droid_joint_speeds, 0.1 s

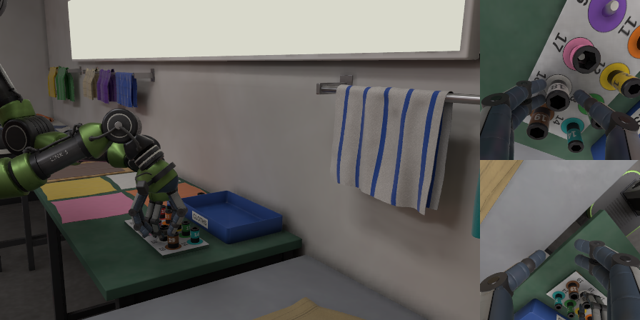R joints 22 -14 129 -12 -77 -164, 388 -372 133, 0 0 -100, -77 64 0, 38, tips 0 -28 145, 12 27 146, -12 27 146. L joints -50 24 67 -39 -81 -103, 491 -156 40, 0 0 -100, 91 42 0, 36, tips 0 27 146, 12 -26 147, -12 -26 147. Torso joints 717. Base. Camera 41 -1241 487, 53 82 -21, 84 -54 0

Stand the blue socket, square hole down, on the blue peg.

[0.00, 0.00, 0.00, 0.00, 0.00, 0.00, 0.70, 0.000, 0.000, 0.000, 0.000, 0.000, 0.000, 0.000, 0.000, 0.000, 0.00, -0.04, 0.27, 0.02, -0.18, -0.14, 0.68, 0.000, 0.000, 0.000, 0.000, 0.000, 0.000, 0.000, 0.000, 0.000, 0.000, 0.000, 0.000, 0.00]
